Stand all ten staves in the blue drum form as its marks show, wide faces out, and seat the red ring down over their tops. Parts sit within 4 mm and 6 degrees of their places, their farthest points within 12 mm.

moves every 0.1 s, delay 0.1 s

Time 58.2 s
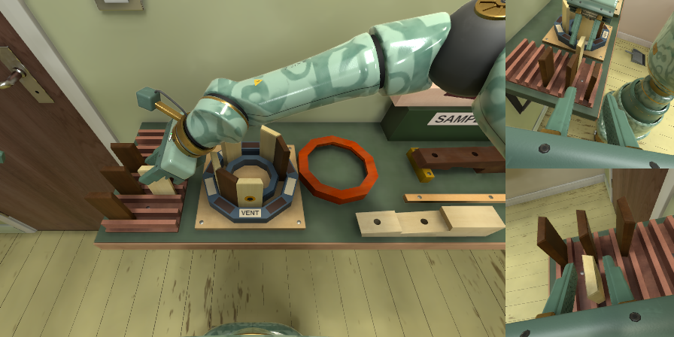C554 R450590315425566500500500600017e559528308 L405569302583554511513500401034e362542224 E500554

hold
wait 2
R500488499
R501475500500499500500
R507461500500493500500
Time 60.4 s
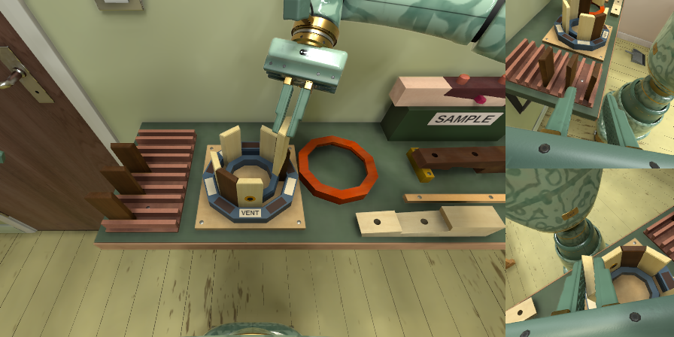C554 R514567314472565430407499537012e583527304 L405569302583554511513500401034e363542224 E500554

R513528500500498499500
R507515500
hold
hold
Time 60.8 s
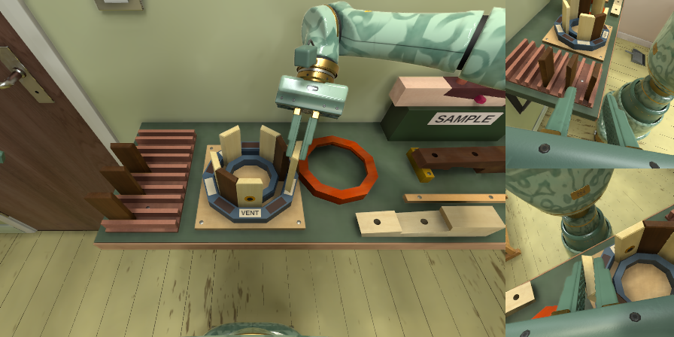C554 R520580315476565428405500531012e584532304 L405569302583554511513500401034e362542224 E500554

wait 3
R500499499
hold
hold
R494501501
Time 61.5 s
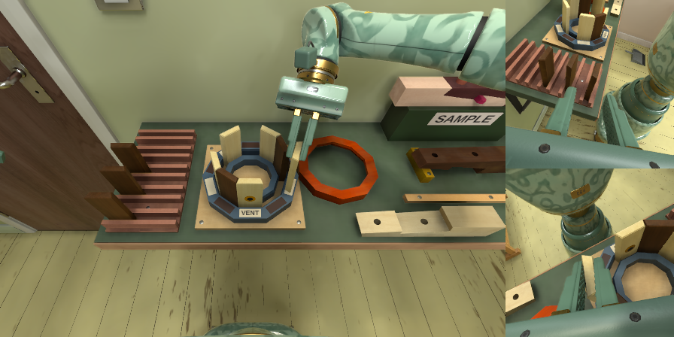C554 R520580315476565428405500531012e584532304 L405569302583554511513500401034e362542224 E500554

R488504503
R488507503501500500500
R492509502
R497510500
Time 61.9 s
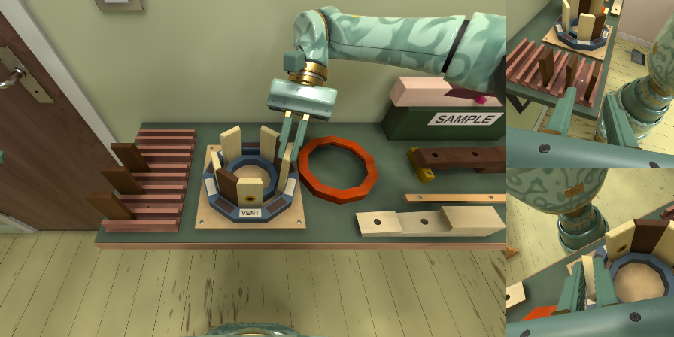C554 R516582316477566429405500531012e581533306 L405569302583554511513500401034e363542224 E500554

R499512500
R500512500
R500511500
R500507499
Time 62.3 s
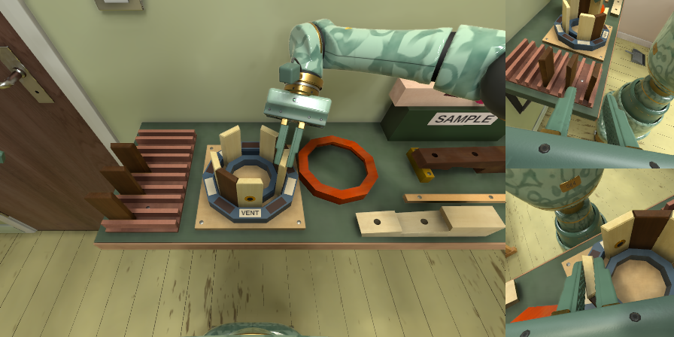C554 R515587316476566429405500531012e579536306 L405569302583554511513500401034e363542224 E500554

hold
hold
hold
R500500500500500500522
hold
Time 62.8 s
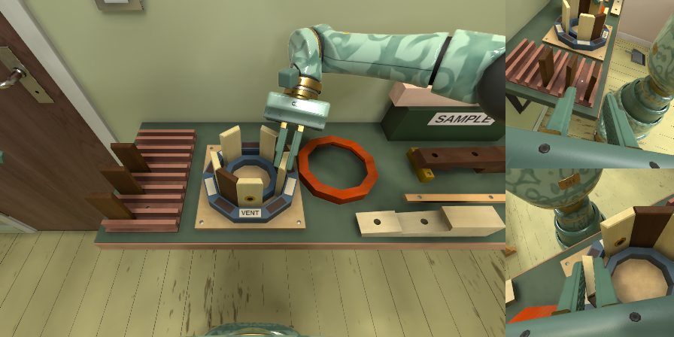C554 R515588316476566429405500531012e579537306 L405569302583554511513500401034e362542224 E500554

hold
hold
R500493499
R500481500
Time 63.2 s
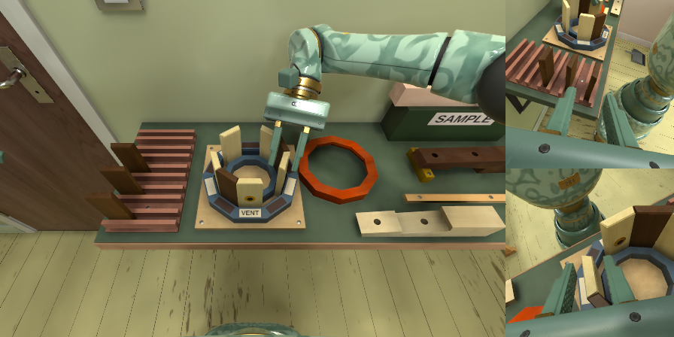C554 R515588316476566429405500531034e579537306 L405569302583554511513500401034e362542224 E500554

R495475501500505501500
R486477501499513501500e510494498
R479484502498520501500e512502498
R475492504498523501500e513508497
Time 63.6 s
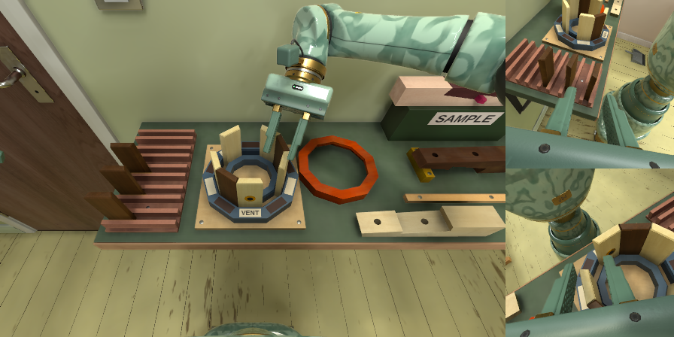C554 R511579316467565432410499543034e581533305 L405569302583554511513500401034e362542224 E500554

R474497504498523501500
R473498504498524502500
R473499505498524502500
R472499506499524502500
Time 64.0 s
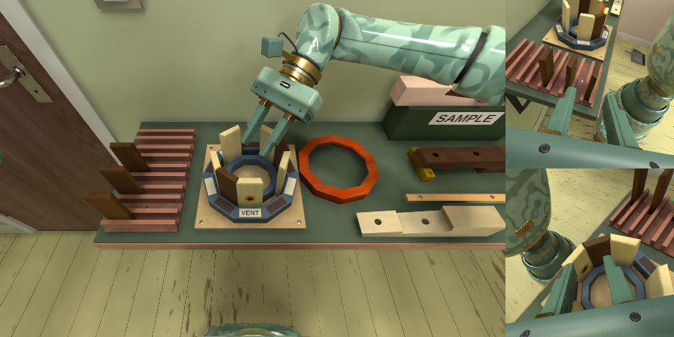C554 R500577318444562445430500571034e586537304 L405568302583554511513500401034e363542223 E500554

R469499506499525502500
R465499506499524503500
R460499508499524503500
R456500509499524503500
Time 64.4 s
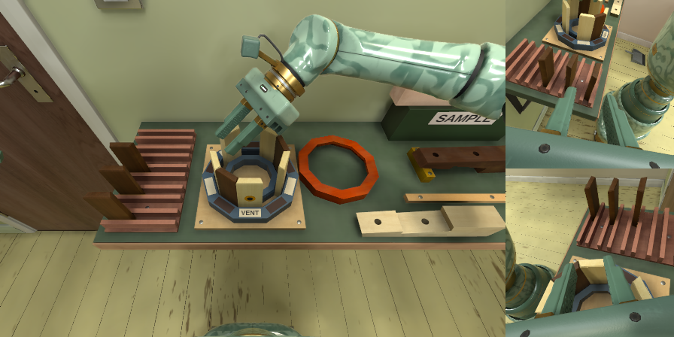C554 R486576321427560467459500591034e589542303 L405568302583554511513500401034e362542224 E500554

R451500508500523503500e479495507
R446500508500520502500
R443501508500516502500
R443503507501512502500
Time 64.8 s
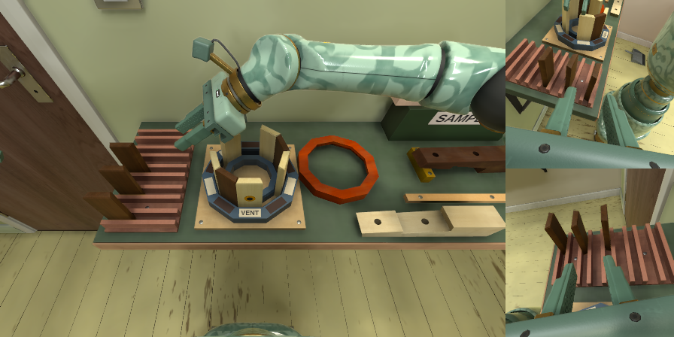C554 R464576325419557490488501599034e579540306 L405568302583554511513500401034e362542224 E500554

R444504507501509501500
R445505506501506500500
R451505505
R462505503501502500500
